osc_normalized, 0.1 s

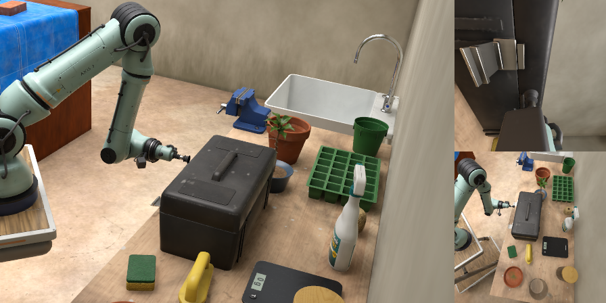R 757 -75 148, 72 -69 0, 18 19 97, 40. Camera 224 -1279 841, 43 79 -45, 90 -42 11

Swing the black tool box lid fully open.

[0.027, -0.020, -0.001, 0.000, 0.000, 0.000, 1.00]
